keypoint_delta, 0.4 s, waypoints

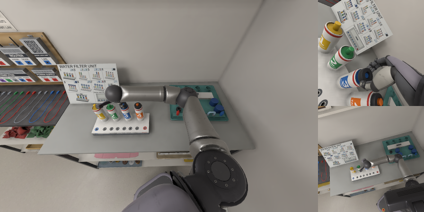R -212 475 393, 2 100 2, -28 -2 96, 34, tips 13 14 104, 20 60 105, 5 62 105, -8 36 47. Base. Head -31 52. Camera 675, 0 78 62, 100 0 0

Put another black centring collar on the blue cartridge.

R501512501495500512503500485t501512498i499494499m500494498r500499501 B500500500 E499500
